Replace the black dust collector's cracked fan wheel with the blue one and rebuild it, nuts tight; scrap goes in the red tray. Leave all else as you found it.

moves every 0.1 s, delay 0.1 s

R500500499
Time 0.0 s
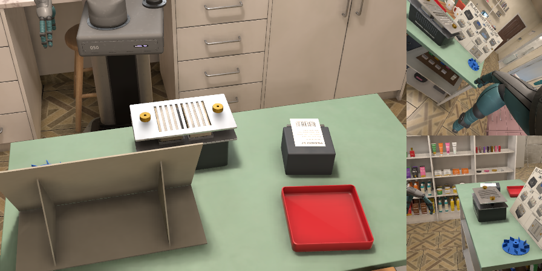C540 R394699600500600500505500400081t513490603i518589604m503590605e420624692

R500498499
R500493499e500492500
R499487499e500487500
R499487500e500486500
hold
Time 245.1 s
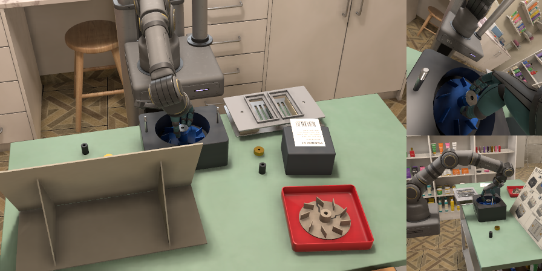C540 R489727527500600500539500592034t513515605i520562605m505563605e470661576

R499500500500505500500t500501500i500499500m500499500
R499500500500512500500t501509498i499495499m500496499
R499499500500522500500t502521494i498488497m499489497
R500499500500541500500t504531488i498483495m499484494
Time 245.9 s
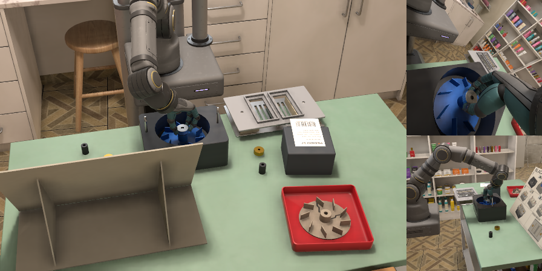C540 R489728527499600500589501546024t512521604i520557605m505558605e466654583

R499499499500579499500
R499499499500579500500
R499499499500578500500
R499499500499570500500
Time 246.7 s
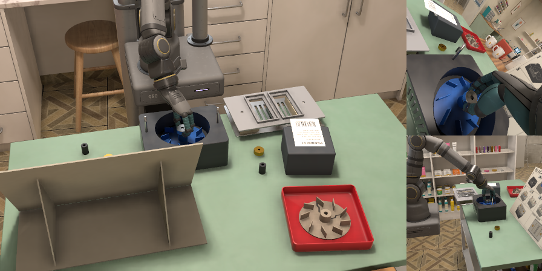C540 R489728527500600501548501412024t512521604i521557606m506558605e469638613

R499499499499531500500
R500499499499528500500
R500500499500527500500
R500500499500527501500
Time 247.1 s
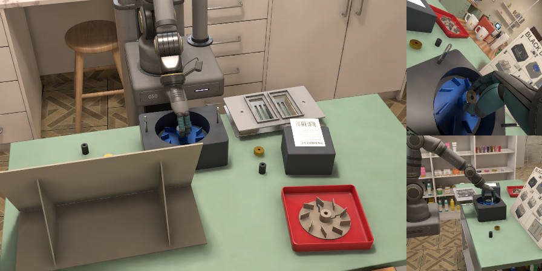C540 R489728527501600501514501401024t512521604i521557606m506558605e471637617

R499500499500533501500t506530488i497483494
R499499499500541502500
R499499498499549502500
R499499498499558502500
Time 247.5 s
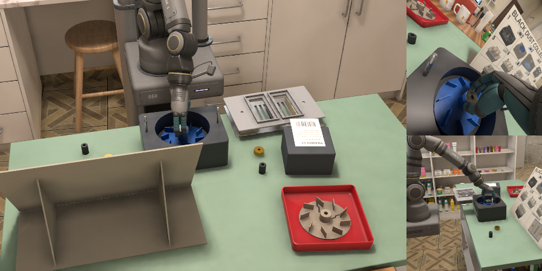C540 R489728528502600502476502403024t512521604i520558606m506559605e473637616

R499499498499566502500
R499499499499555502500
R499499499500535502500
hold
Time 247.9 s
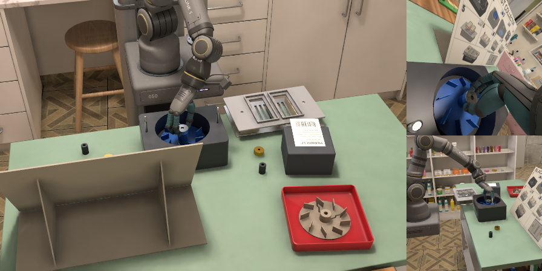C540 R489728527501600500424501436024t511521604i520557605m506558605e480640609

hold
Rt508531487
hold
R499499500500504500500
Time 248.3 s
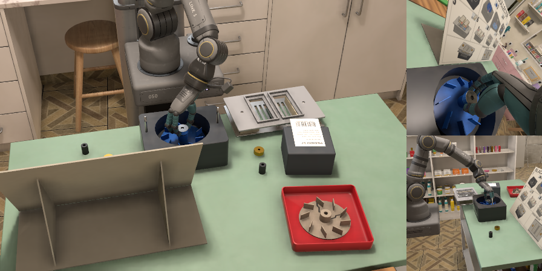C540 R489728527500600500419500442024t510521604i520557605m506558605e482641607

R499499500500514500500
R500499500500520500500
R500499500500517501500
Rt510531487m498484493
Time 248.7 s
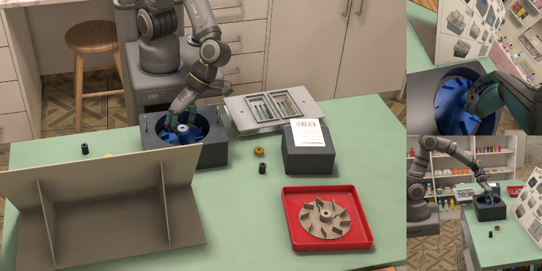C540 R489728527500600500412500453024t510521604i521557605m506559605e483642605

hold
R499499500500502500500
hold
Rt509527490i497486496m500486495
R499499500500500500500t504512497i499494498m500494498
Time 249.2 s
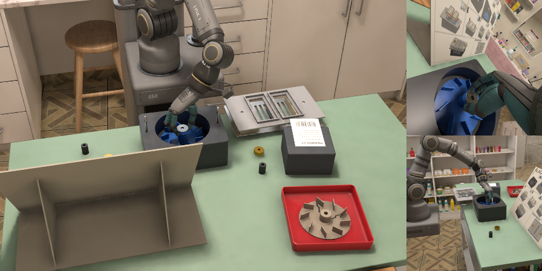C540 R489728527500600500409500458024t510521604i521557605m504558605e484643603

R499499500500499500500t500499500i500501500m500501500
R498499501500495500500t500499500i500501500m500501500
R498499501500491500500t500499500i500502500m500502500
R498499501500491500500t501499500i500502500m500502500
Rt500496500i500504500m500504500
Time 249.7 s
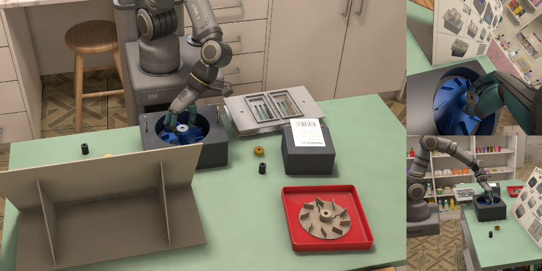C540 R489728527500600500412500453029t510518604i521559605m504560605e484642604

R499500500t501494500i499505500m500504500
Rt502495500m501502500
Rt502498500i499502500
Rt501501500
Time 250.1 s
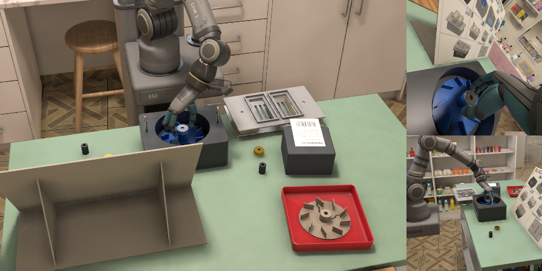C540 R489727527500600500414500450038t512513604i520564605m505564605e483642605

Rt501506500i500495500m500496500
Rm500495500
Rt500505500i500494500m500495500
Rt500505500i500494500m500495500
Rt500500499i500497500m500497500
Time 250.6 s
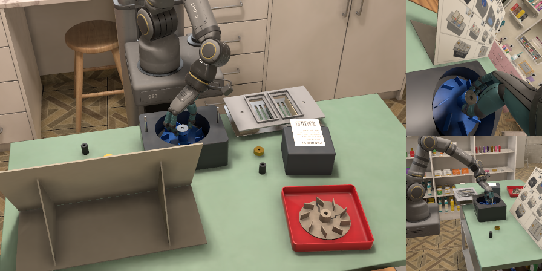C540 R489728528500600500414500450029t513518605i520560606m505560605e483642605

Rt501510498i499495499m500496499
Rt502522493i499490496m500491496
Rt503532488i498484495m499486494
hold
Rt504531488i498484495m499486494
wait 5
R498499499
hold
hold
R498499499500511500500
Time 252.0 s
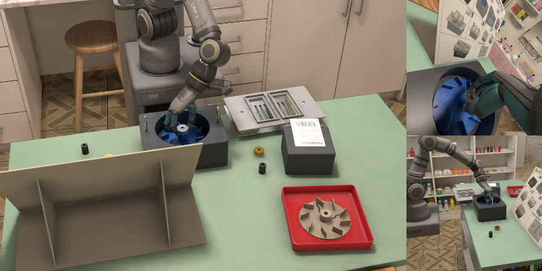C540 R489728528500600500414500450024t512521604i521557605m504557605e483642605

R498499499500520500500
R499499499500519500500
R498499499500513500500
hold
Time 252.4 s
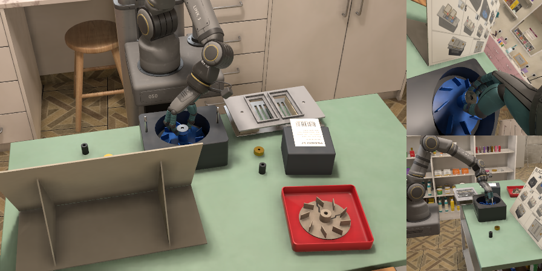C540 R489728527500600500407500462023t510521604i521557605m504556605e484643603

Rt509531488i496484495
hold
hold
R498499500500492500500t505517496i499492498m500493498
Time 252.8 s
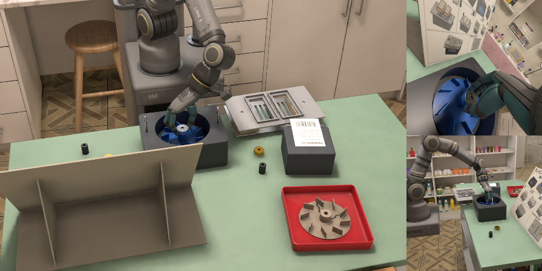C540 R489728527500600500406500467024t509520604i520557605m504556605e485643602

R498497500500485500500t500501500i501500500m500499500
R498494500500485500500t500499500i501501500m500501500
R499490500t499499500i500502500m500502500
R499484500t499499500i500502500m500503500
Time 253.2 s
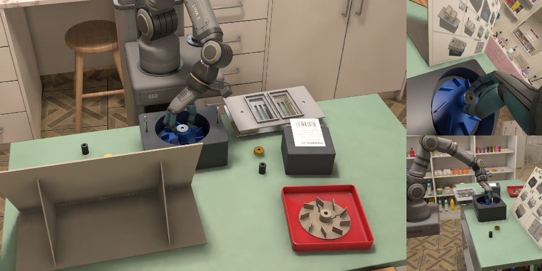C540 R489727527500600500410500456027t509518605i521558605m504557605e483642604

R501478500500495500500t500499500i500503500m500503500
R507465504500480500500t502493500i500508500m500509500
R516455510501460500500t503489500i499513500m501514500
R530455519500444500500t503486500i499515500m501516500
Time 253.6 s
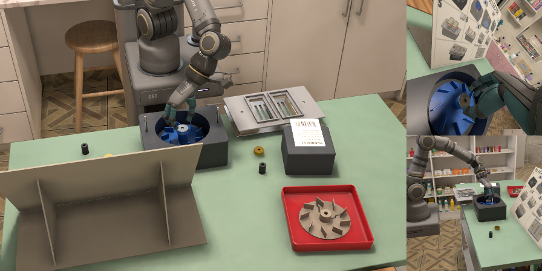C540 R489721527500600500414500449033t509516604i521561605m504561605e481640608

R543462526500437500500m501510500
R553475532500434500500
R558486535500433500500t501498500m500502500
R559496536500433500500t501499500
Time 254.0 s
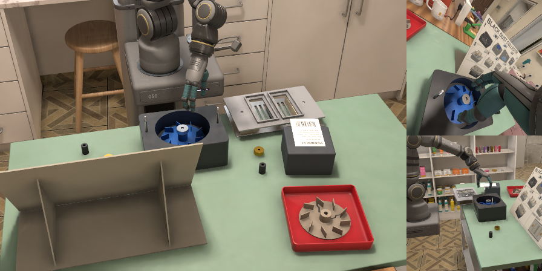C540 R501708535500600500462500408060t512503605i520576606m505576605e471636624

R560503536500433500500e481501510
R560509536500433499500
R560513536500433499500
R558517534500435499500
